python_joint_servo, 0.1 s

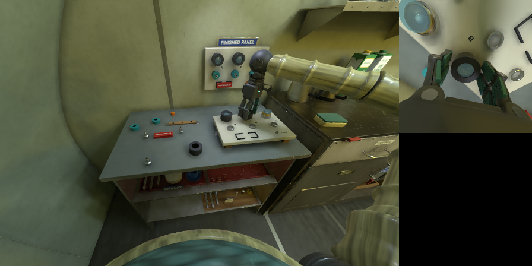R joints 120 60 74 108 -73 -95 -166, 682 -336 81, -1 0 -100, -54 84 0, 65. Torso joints 399. Base. Head -8 40. Camera 135 -12 437, 76 -11 -64, -14 -99 0
arm.servo_j([2.086, 1.050, 1.288, 1.877, -1.276, -1.661, -2.903])
arm.gripper.move(0.065)
torso.move(0.399)
base.move(0.000, 0.000, 0.000)
head.move(-0.138, 0.700)

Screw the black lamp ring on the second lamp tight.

arm.servo_j([2.087, 1.051, 1.288, 1.879, -1.275, -1.659, -2.894])
arm.gripper.move(0.050)
